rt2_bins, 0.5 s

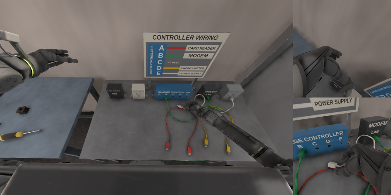R 488 -264 36, 28 63 -73, 85 -51 -11, 19, tips 13 17 104, 13 61 105, 6 37 62, -9 34 56, -18 32 50. L 468 293 432, 62 -64 -45, -67 -73 11, 81, tips 13 10 103, 18 -89 104, 3 -89 105, -11 -90 102, -24 -88 86. Base. Camera 124 1 664, 57 1 -82, 2 -100 0

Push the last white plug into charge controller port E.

0 135 141 116 136 145 119 195 128 128 128 128 128 128 128 128 128 128 128 128 128 128 128 128 128 128 128 128 128 0 128 128 128 128 128 128 128 128 128 128 128 128 128 128 128 128 128 128
